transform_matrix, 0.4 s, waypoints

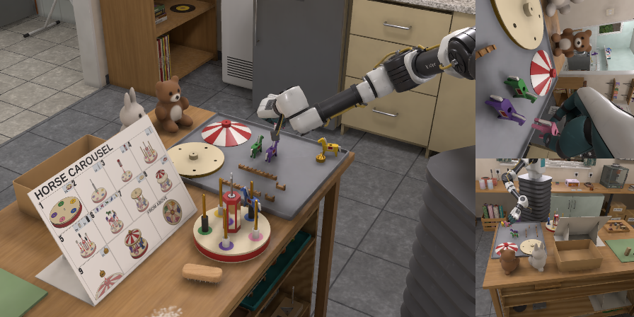R 220 -746 918, -52 -43 -74, 64 -77 0, 6, tips 15 30 124, 16 58 125, 7 44 65, -10 41 57, -21 40 52. Base. Camera 889 806 1860, -28 -80 -54, -94 33 0
matrix: 0.574 0.636 -0.516 0.220 0.472 -0.772 -0.426 -0.746 -0.669 0.001 -0.743 0.918; gripper: 0.006; thumb: 0.015 0.030 0.124; index: 0.016 0.058 0.125; middle: 0.007 0.044 0.065; ring: -0.010 0.041 0.057; little: -0.021 0.040 0.052
base: 0.000 0.000 0.000

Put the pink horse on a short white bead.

matrix: 0.577 0.633 -0.517 0.272 0.471 -0.774 -0.423 -0.655 -0.668 0.000 -0.744 0.943; gripper: 0.000; thumb: 0.016 0.042 0.121; index: 0.018 0.046 0.121; middle: 0.007 0.044 0.063; ring: -0.010 0.042 0.057
